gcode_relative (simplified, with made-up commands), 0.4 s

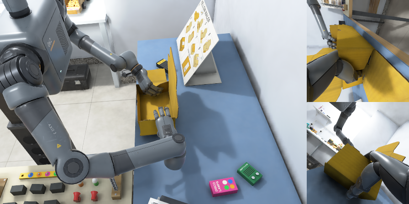R 455 -97 67, -7 71 -71, -9 70 71, 93, tips 17 -9 123, 28 100 126, 6 102 125, -18 102 121. L 457 143 22, 75 1 -67, -2 100 -1, 0, tips 17 -40 122, 24 -54 124, 6 -52 125, -13 -50 120. Base. Camera 458 -790 932, -2 69 -72, 100 -5 -8

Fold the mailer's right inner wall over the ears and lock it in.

T1 G91 G1 X-0.5 Y19.7 Z24.5 A1.9 B-2.5 C-4.8 S90.5
T1 M100 (thumb) -0.1 1.5 0.8
T1 M100 (index) -0.7 -1.6 -0.5
T2 G91 G1 X0.0 Y0.0 Z0.0 A0.0 B0.0 C0.0 S0.1
